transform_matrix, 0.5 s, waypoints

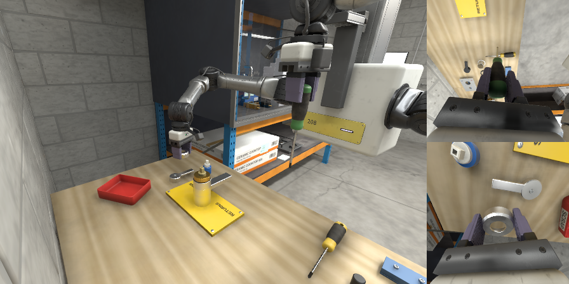R 491 -362 84, 0 0 -100, 88 47 0, 55. L 393 69 366, -1 2 -100, -99 12 1, 28. Base. Camera 804 343 426, -52 -78 -36, -84 55 2
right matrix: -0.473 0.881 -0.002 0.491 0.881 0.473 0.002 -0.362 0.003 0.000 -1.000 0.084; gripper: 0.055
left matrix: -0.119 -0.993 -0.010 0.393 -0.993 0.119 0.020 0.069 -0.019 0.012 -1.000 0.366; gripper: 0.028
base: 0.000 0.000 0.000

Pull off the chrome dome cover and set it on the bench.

right matrix: -0.474 0.881 -0.004 0.487 0.881 0.474 0.001 -0.385 0.002 -0.003 -1.000 0.014; gripper: 0.045
left matrix: -0.115 -0.993 -0.009 0.393 -0.993 0.115 0.021 0.069 -0.020 0.012 -1.000 0.366; gripper: 0.000
